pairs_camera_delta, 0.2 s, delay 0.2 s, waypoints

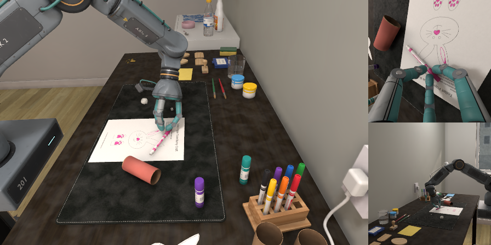R -65 13 749, -12 99 9, 29 -5 96, 12, tips 0 -14 145, 13 7 145, -11 6 145. Camera 480, -5 -81 -58

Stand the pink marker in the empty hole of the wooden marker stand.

position x=+11 y=-2 z=+4 rotation rx=-4.1 ry=+2.8 rz=+4.1 grip=+6 thumb thumb_x=+0 thumb_y=-2 thumb_z=+1 index index_x=+2 index_y=+1 index_z=+1 middle middle_x=-4 middle_y=+2 middle_z=+1
